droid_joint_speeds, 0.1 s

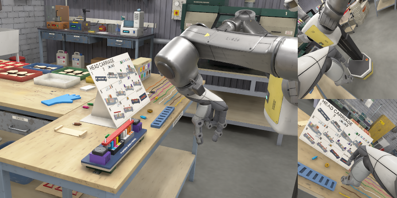R joints 97 99 -102 139 57 -62 84, 543 -372 198, 0 0 -100, 98 -21 0, 27, tips 14 21 134, 16 81 135, 7 47 80, -11 44 71. L joints 77 102 -64 125 146 -96 -99, 363 384 219, 0 0 -100, 79 61 0, 17, tips 15 -27 134, 16 -74 135, 7 -47 80, -11 -43 71. Torso joints 689. Base. Camera 415 1114 551, 14 -94 -31, -99 -16 5

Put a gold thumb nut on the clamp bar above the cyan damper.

[0.00, 0.00, 0.00, 0.00, 0.00, 0.00, 0.00, 0.74, 0.000, 0.000, 0.000, 0.000, 0.000, 0.000, 0.000, 0.000, 0.000, 0.000, 0.000, 0.000, 0.00, 0.00, 0.00, 0.00, 0.00, 0.00, 0.00, 0.84, 0.000, 0.000, 0.000, 0.000, 0.000, 0.000, 0.000, 0.000, 0.000, 0.000, 0.000, 0.000, 0.000, -0.025, -0.017, 0.12]
